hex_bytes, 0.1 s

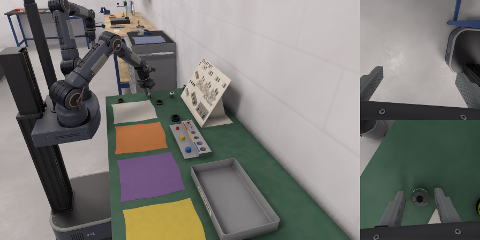R -209 706 1537, 15 97 22, 82 0 -58, 44. L -622 466 1814, 0 100 0, 28 0 -96, 110. Base. Camera 1596, 0 51 86, 100 0 0

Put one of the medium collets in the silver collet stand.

800800800800800800F7C800800800800800800000800800800
